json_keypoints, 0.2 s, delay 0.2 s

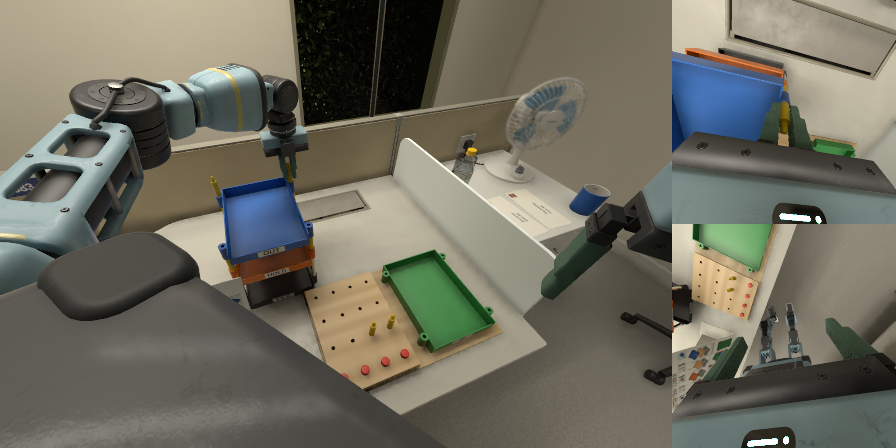R 347 -116 454, 0 0 -100, 0 -100 0, 110. L 581 481 258, 0 0 -100, 80 -61 0, 13. Base. Head 32 44. Camera 128 43 658, 61 38 -69, 53 -85 0
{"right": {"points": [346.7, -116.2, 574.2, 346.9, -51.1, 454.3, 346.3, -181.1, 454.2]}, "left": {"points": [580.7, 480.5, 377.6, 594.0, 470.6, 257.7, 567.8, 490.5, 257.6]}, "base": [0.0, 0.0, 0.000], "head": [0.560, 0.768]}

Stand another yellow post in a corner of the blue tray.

{"right": {"points": [346.6, -115.9, 574.3, 346.8, -50.9, 454.3, 346.2, -180.9, 454.3]}, "left": {"points": [581.5, 481.4, 376.6, 598.3, 467.6, 256.6, 563.5, 494.1, 256.7]}, "base": [0.0, -0.1, 0.000]}
